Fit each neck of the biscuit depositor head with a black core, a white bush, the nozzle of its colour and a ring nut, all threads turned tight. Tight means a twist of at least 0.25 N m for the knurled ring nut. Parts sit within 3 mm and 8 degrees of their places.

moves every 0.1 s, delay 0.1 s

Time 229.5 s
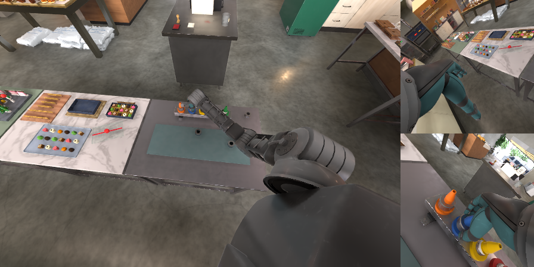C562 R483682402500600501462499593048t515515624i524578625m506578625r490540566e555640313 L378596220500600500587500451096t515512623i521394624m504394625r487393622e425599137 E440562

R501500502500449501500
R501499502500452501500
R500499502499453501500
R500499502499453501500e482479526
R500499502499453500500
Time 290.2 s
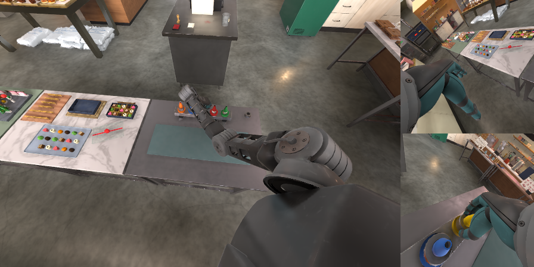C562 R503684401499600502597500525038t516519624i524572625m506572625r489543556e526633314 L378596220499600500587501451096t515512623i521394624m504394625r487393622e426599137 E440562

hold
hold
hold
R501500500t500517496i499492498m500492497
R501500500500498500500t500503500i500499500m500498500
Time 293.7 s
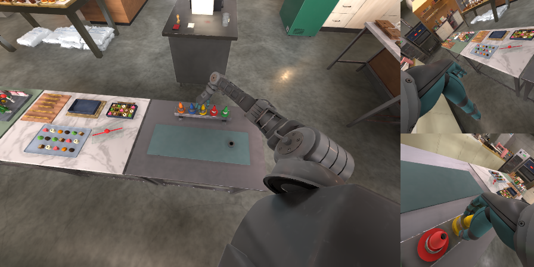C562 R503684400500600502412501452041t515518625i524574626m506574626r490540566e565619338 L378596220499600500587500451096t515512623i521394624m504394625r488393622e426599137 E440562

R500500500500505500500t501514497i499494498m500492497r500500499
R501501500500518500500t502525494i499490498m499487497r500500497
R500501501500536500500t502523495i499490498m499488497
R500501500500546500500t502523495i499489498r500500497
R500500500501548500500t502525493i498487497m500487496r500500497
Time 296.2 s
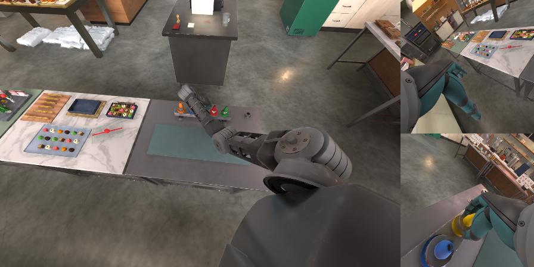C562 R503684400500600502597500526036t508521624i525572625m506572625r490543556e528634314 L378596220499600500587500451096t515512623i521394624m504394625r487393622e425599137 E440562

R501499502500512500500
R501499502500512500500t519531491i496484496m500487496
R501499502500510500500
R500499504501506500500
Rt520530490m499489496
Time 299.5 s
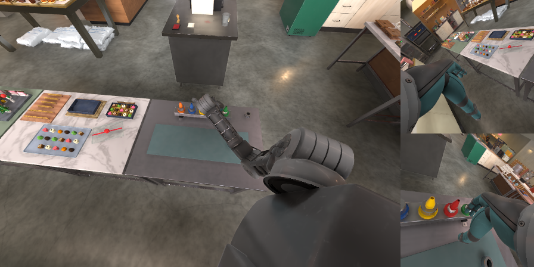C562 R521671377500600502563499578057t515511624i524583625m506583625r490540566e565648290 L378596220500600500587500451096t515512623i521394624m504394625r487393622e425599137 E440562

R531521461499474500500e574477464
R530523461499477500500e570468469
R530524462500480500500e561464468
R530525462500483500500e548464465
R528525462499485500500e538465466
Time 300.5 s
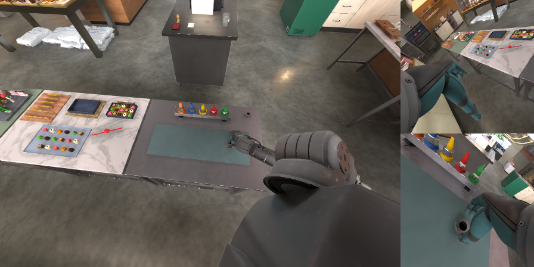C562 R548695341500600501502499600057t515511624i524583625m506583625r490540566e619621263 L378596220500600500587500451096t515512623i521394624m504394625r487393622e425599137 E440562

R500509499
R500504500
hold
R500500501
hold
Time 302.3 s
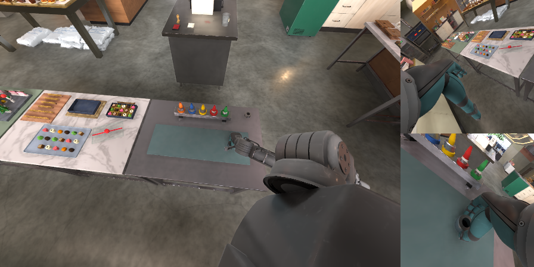C562 R549700341500600502502498600041t515516624i524573625m506571625r490540566e618621263 L378596220499600500587500451096t515512623i521394624m504394625r487393622e425599137 E440562

R500495500t501519496i499490498m500492497r500500497
R499489502500501500500i499489498m500491497r500500497
R495481510500504500500m500492498
R490474520500508500500r500500497
R486471530500511500500t502521496i499489498m500491498r500501497e484521522
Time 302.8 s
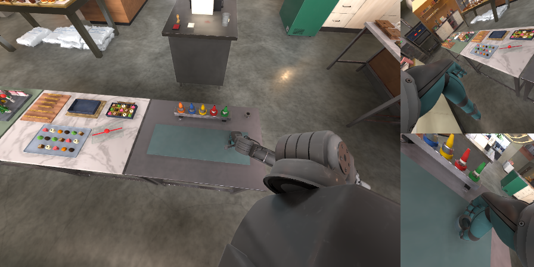C562 R548695343500600501505499600038t515518624i524571625m506571625r490540561e618622264 L378596220499600500587500451096t515512623i521394624m504394625r487393622e425599137 E440562

R483470537500513500500t502522495i499488497m500490497e478526531
R481471541500512500500r500501497e473526536
R480472541500509500500i498488497r500501498e472522539
R480473541500505500500e474516541
R481474542500502500500e475511542
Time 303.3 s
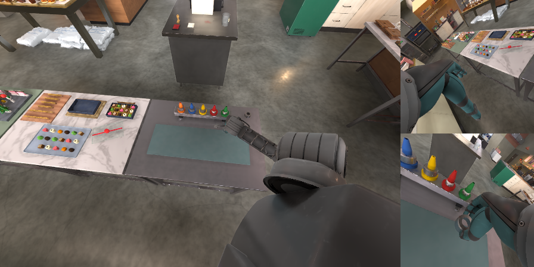C562 R539679362500600501525499597038t515518624i524571625m506570625r490541557e606634280 L378596220499600500587500451096t515512623i521394624m504394625r487393622e425599137 E440562

R480475543500499500500r500501499e477505543
R479476543500496500500e480500542
R480478543500492500500e483495541
R480482543500488500500e486492538
R482493538501487500500e489492530
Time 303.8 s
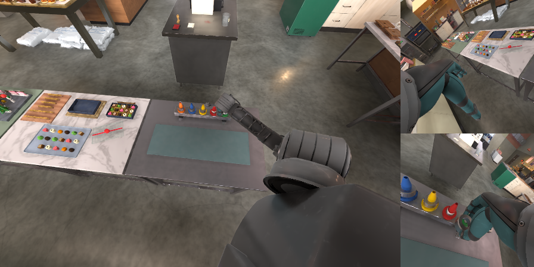C562 R528666384500600501521499598038t515518624i524571625m506570625r490543556e594636303 L378596220499600500587500451096t515512623i521394624m504394625r487393622e425599137 E440562

R486505531501488500500e492493521
R492515518500492500500e496497510
R496520507e498501500
R499517501
R500511499
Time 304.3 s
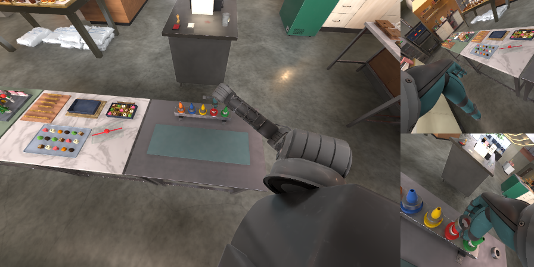C562 R522669398501600501504499600038t515518624i524571625m506570625r490543556e589633312 L378596220499600500587500451096t515512623i521394624m504394625r487393622e425599137 E440562

R500505500
hold
R500500500
hold
hold
R501503501
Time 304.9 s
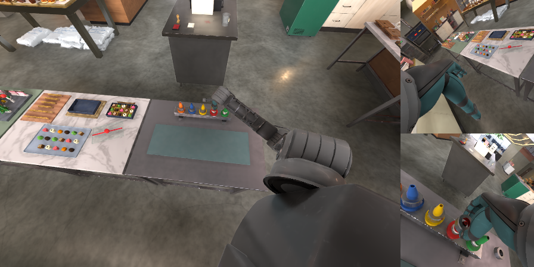C562 R522672398500600501504499600038t515518624i524571625m506570625r490543556e589634312 L378596220499600500587500451096t515512623i521394624m504394625r487393622e425599137 E440562

R502507501
R502511501
R501513500
R500512500
R500511500
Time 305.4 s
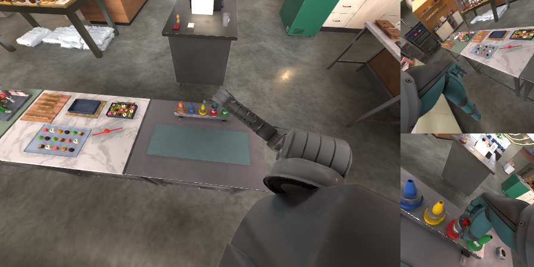C562 R522677399500600501504499600038t515518624i524571625m506570625r490543556e589635311 L378596220499600500587500451096t515512623i521394624m504394625r487393622e425599137 E440562

R500508500
R500506500
R500505500
R500503500
R500501500
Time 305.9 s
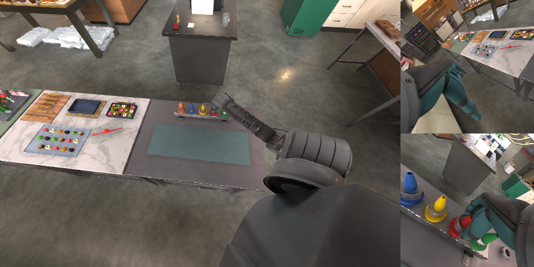C562 R522681399500600501504499600038t515519624i524572625m506570625r490543556e588635310 L378596220499600500587500451096t515512623i521394624m504394625r487393622e425599137 E440562

hold
Rt503522496
hold
Rt503524494i498487497m499489496
R500501500500509500500t504527493i498485496m499488496
R500501500500521500500
R500501499500531500500
R500501499500537500500t503528493e463511502
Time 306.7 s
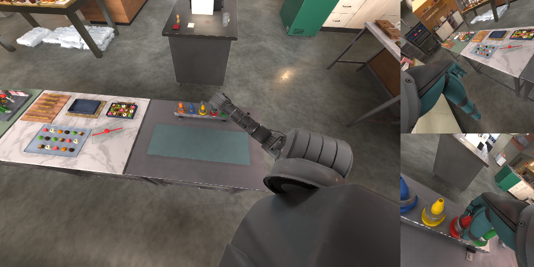C562 R522681399500600501524499597037t515518624i524571625m506570625r490543556e584638309 L378596220499600500587500451096t515512623i521394624m504394625r487393622e425599137 E440562

R500501499501540500500
R500501499501540500500
R500501499500540499500
R500501499500538499500
R500501499500525499500
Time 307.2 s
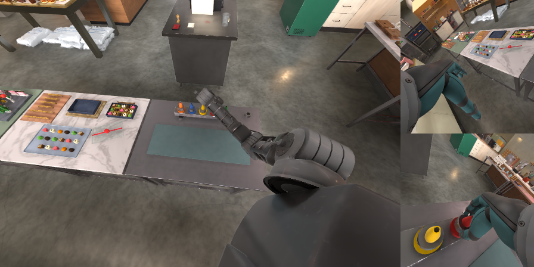C562 R523681398500600501583500556037t514518624i524571625m506570625r490543556e562642311 L378596220499600500587500451096t515512623i521394624m504394625r487393622e425599137 E440562

R500501499500510500500
hold
hold
R500501500t502516497i499492498m500494498
R499502501500498499500t500501500i500499500m500499500
R498502501500494499500t500498500i500502500m500502500
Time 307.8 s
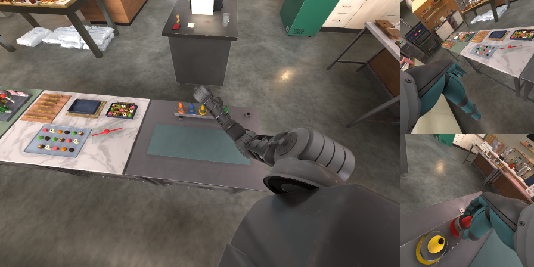C562 R523681398499600501590500543038t514518624i524572625m506570625r490543556e555641312 L378596220499600500587500451096t515512623i521394624m504394625r487393622e425599137 E440562

R498502501500486500500t500496500i500504500m500504500
R499501501500469501500t500495500i500506500m500507500r500499502e536502494
R500500500500453500500t500497500i500505500m501507500r500499505
R501500500500446500500t501500500m501505500r500497506
R499500500500445500500t501502500i500501500m501502500r500498506e561485496
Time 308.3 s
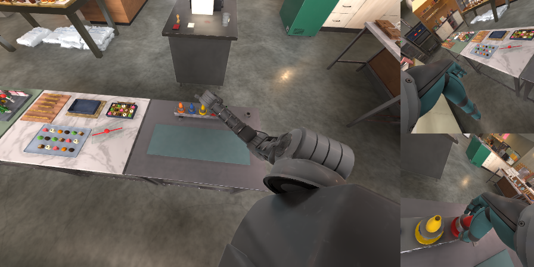C562 R522682398500600501555499584050t514513624i524578625m506578625r490542559e569641310 L378596220500600500587500451096t515512623i521394624m504394625r487393622e425599137 E440562

R499499501500444501500m500499500r500499505
R500498501500444501500r500500504
R501498500500446501500
R500498501500449501500
R500499502500454501500
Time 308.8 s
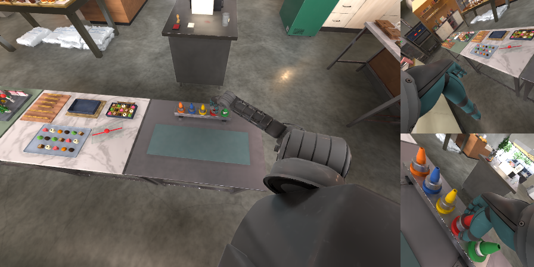C562 R521682398501600501457499590049t515515624i524579625m506578625r490540566e598628313 L378596220500600500587500451096t515512623i521394624m504394625r487393622e425599137 E440562

R500498502500460500500
R500499501499464500500
R500499501499465501500
R501499501499464501500
R500499501500464500500
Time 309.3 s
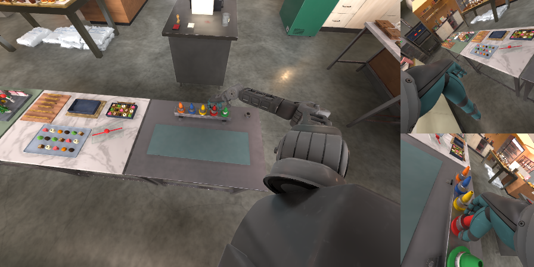C562 R521682398500600501408500539049t515515624i524579625m506578625r490540566e605609327 L378596220499600500587500451096t515512623i521394624m504394625r487393622e425599137 E440562

R499500500500460500500
R499500500499454500500
R499499500499450501500
R499499500500451501500
R500501500500452500500
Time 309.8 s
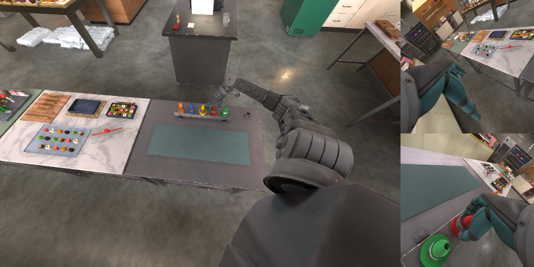C562 R522682398499600501408500460049t515515624i524579625m506578625r490540566e590610336 L378596220499600500587500451096t515512623i521394624m504394625r488393622e425599137 E440562

R500501499500452499500
R499500500500452499500
R499500500500466499500
R500499500500485499500
R502501499
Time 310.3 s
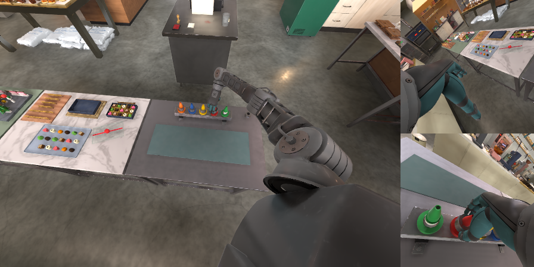C562 R522682399499600501459500409049t515515624i524579625m506578625r490540566e564609345 L378596220499600500587501451096t515512623i521394624m504394625r487393622e426599137 E440562

hold
hold
hold
Rt500505500i500495500m500495500
hold
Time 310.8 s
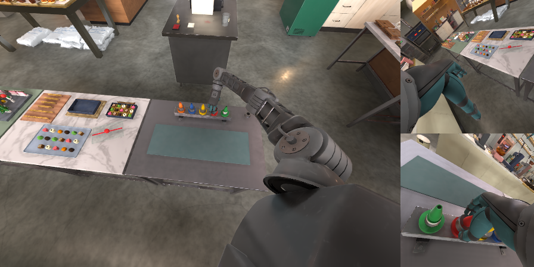C562 R522682398500600501460501408048t515515624i524579625m506578625r490540566e563609345 L378596220499600500587500451096t515512623i521394624m504394625r487393622e425599137 E440562

R500500500500501500500t500505500i500495500m500495500
R500500499500502500500t500499500i500495500m500495500
R500500499500504500500t500501500i500499500m500499500
R500500500500508500500t501511498i499496499m500496499r500500499
R500501501500524500500t502523495i499492498m500493497r500500497
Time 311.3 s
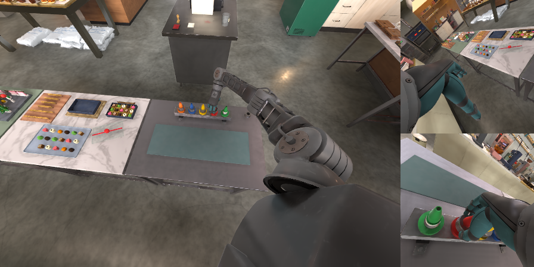C562 R522682398500600501456501410042t515516625i524573625m506573625r490540566e564609345 L378596220499600500587500451096t515512623i521394624m504394625r487393622e425599137 E440562

R500501501501540500500t503530492i499488497m500488496
R501501499500547500500r500500497
R500500499500547500500t504528493i498486497m500488496r500500497
R500500499500548501500t506528493e548503475
R500500499501550501500r500500497
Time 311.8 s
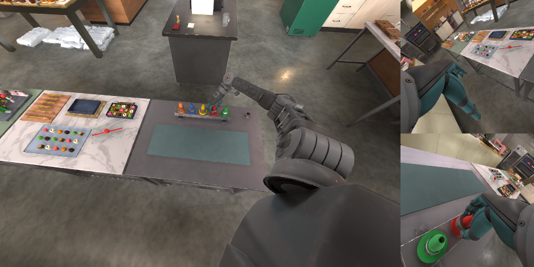C562 R521682399501600501407501463037t513520624i524572625m507572625r490540561e585611338 L378596220500600500587500451096t515512623i521394624m504394625r487393622e425599137 E440562

R500500499501549501500
R499500499500546501500t506528492r500501497e528504476
R499500498500543501500e515520470
R499500499501541501500e507526469
R499500499501540500500t507528492r500501498
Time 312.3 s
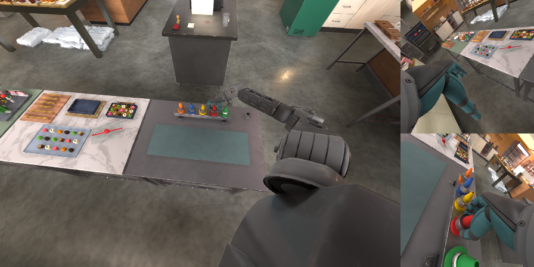C562 R521682398500600501411500546037t513520624i524573625m507572625r490541558e602614324 L378596220500600500587500451096t515512623i521394624m504394625r487393622e425599137 E440562

R499500499500542500500e491531473
R498501499500546500500
R498501499501550500500m499488496r500502499
R498500499501551500500
R498500499501551500500
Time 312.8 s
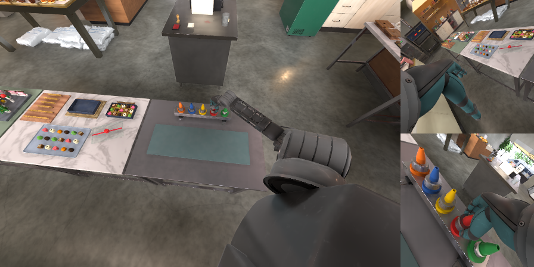C562 R522682398500600501474499597037t515520624i524573625m506572625r490543555e595632310 L378596220499600500587500451096t515512623i521394624m504394625r487393622e425599137 E440562

R498500500501551500500
R498500500500552500500e445516500
R498500500500552499500
R499500501500551499500
R499500501501551499500
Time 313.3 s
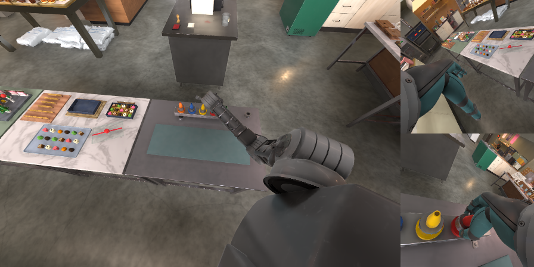C562 R522682398499600501564500577037t515520624i524573625m506571625r490544555e568643306 L378596220499600500587500451096t515512623i521394624m504394625r488393622e425599137 E440562

R499500501501538499500
R499500501500518499500
hold
hold
R499500501t504526493m500489497
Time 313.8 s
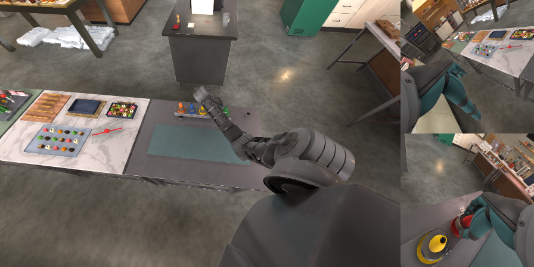C562 R522682398499600501591500542037t515520624i524573625m506571625r490544555e550642310 L378596220499600500587500451096t515512623i521394624m504394625r488393622e425599137 E440562

Rt502513498i499493499m500495499
R499500501500498500500t500499500i500501500m500501500
R499500501500493500500t500498500i500502500m500502500
R499500501500486499500t500496500i500504500m500504500
R500500501500470499500t500496500i500505500m500505500r500499503e534504493
R500500500500454500500m501505500r500499505
R501500499499446500500t500499500i500501500r500499505
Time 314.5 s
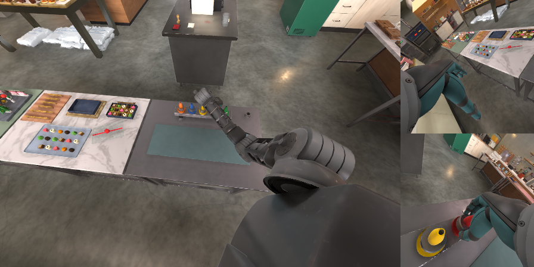C562 R522682399500600502578499563046t515516624i523577625m505576625r490543556e558643308 L378596220499600500587500451096t515512623i521394624m504394625r487393622e426599137 E440562

R500500500499445500500m501501500r500499505e561490494
R499499501500445501500t500501500r500499505
R500499500500445501500r500499504
R500499500500446501500r500498503
R500499501500447501500r500499502
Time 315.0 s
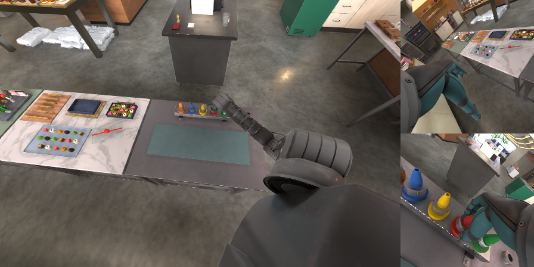C562 R522683398501600501488499599049t515515624i523578625m507579625r490541564e589637307 L378596220500600500587500451096t515512623i521394624m504394625r487393622e425599137 E440562

R500499501499451501500
R501499501499456500500
R500499501500459501500
R500500501500460501500
R500500501499461500500
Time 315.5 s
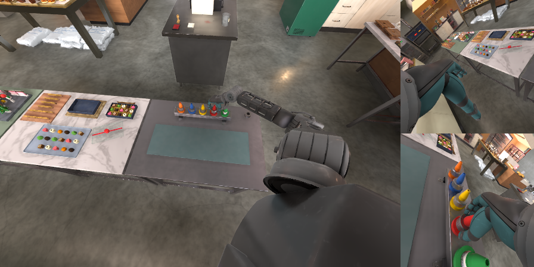C562 R521682398501600501415500553048t515515624i523578625m507579625r490540566e603616322 L378596220499600500587500451096t515512623i521394624m504394625r487393622e425599137 E440562

R499499501499459500500
R499499501499454501500
R500499500500451501500
R500499500500450500500
R500500500500451500500
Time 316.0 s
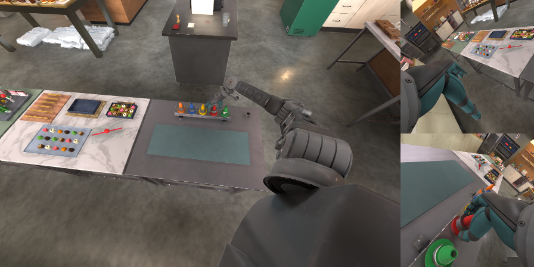C562 R522682398500600501403500476048t515515624i523578625m507579625r490540566e591613334 L378596220499600500587500451096t515512623i521394624m504394625r487393622e425599137 E440562

R499500500500452500500
R500501500500452499500
R500500500500464499500
R499499500500483499500
hold
